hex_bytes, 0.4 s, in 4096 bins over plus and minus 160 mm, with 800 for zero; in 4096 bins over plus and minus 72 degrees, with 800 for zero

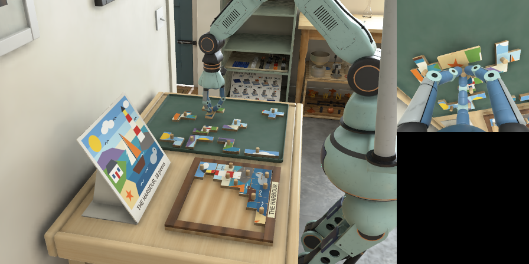R 41 666 1411, -1 100 0, 48 0 -88, 7, tips 0 -10 146, 11 6 146, -10 6 147. Base. Camera 729, 0 48 88, 100 1 0

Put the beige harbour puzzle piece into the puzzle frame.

681C167528097EDAE4FFF800800800800800800800800800800800800
